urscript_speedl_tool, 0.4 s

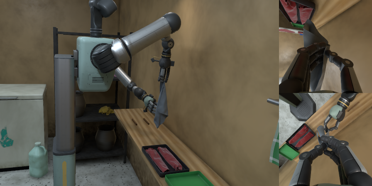R 165 257 1508, -4 99 13, 30 -11 95, 0, tips 0 -6 144, 23 -3 144, 0 9 149, -23 0 144. L 171 478 1551, 64 34 -69, 74 0 68, 0, tips 0 7 143, 23 -7 145, 0 -11 147, -23 -8 145. Base. Camera 691, 1 23 97, 100 -6 0

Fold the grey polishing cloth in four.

speedl(in_tool([0.000, 0.000, 0.000, 0.00, 0.00, 0.00]), a=5) # right
rq_move(255) # right
set_thumb([0.000, 0.000, 0.000]) # right
set_index([0.000, 0.000, 0.000]) # right
set_middle([0.000, 0.000, 0.000]) # right
set_ring([0.000, 0.000, 0.000]) # right
speedl(in_tool([0.000, 0.000, 0.000, 0.00, 0.00, 0.00]), a=5) # left
rq_move(255) # left
set_thumb([0.000, 0.000, 0.000]) # left
set_index([0.000, 0.003, -0.002]) # left
set_middle([0.000, 0.004, -0.002]) # left
set_ring([0.000, 0.003, -0.002]) # left
set_base([0.000, 0.000, 0.000])
